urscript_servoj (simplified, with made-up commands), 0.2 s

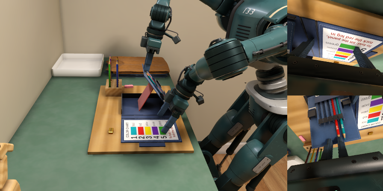R joints 119 13 -119 100 -76 63 -100, 456 -17 188, 20 1 -98, 0 100 1, 15. L joints 88 37 -123 126 36 -70 107, 403 136 31, 48 0 -88, 0 100 0, 109. Torso joints 375. Base. Camera 546 1025 545, -7 -91 -42, -100 6 3
right: servoj([2.0715, 0.2184, -2.0832, 1.7446, -1.3265, 1.0920, -1.7502])
right: rq_move(220)
left: servoj([1.5411, 0.6467, -2.1483, 2.2010, 0.6319, -1.2151, 1.8725])
left: rq_move(2)
set_torso([0.375])
set_base([0.000, 0.000, 0.0000])

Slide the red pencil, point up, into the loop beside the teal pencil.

right: servoj([2.0927, 0.2483, -2.0755, 1.7520, -1.3184, 1.1129, -1.7743])
left: servoj([1.5322, 0.6457, -2.1548, 2.1865, 0.6336, -1.2011, 1.8666])
left: rq_move(0)
set_base([0.000, 0.000, -0.0001])
